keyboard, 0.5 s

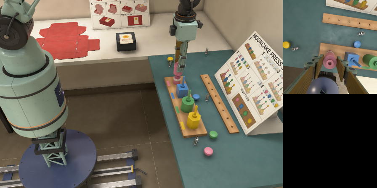R 185 693 979, 0 100 0, 14 0 -99, 44. Base. Camera 1627, 0 67 74, 100 0 0

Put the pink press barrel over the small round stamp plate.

> a1 f40 x9
